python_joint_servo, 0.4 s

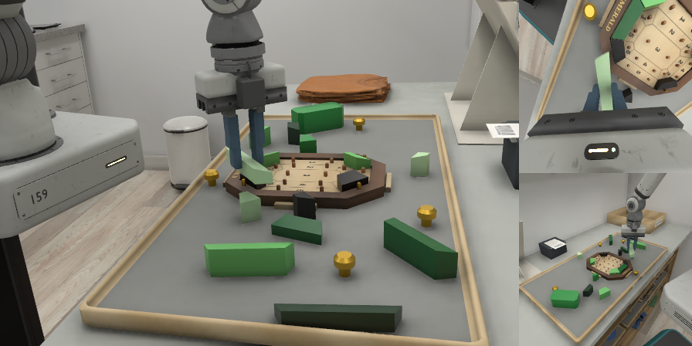R joints -14 20 129 -1 31 -129, 443 97 97, 1 0 -100, 59 81 0, 21. Torso joints 505. Camera 832 -497 340, -50 79 -35, 86 51 -7
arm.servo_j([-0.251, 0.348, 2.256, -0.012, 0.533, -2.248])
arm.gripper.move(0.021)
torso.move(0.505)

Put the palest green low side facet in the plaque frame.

arm.servo_j([-0.494, 0.430, 2.111, 0.005, 0.597, -2.581])
arm.gripper.move(0.000)
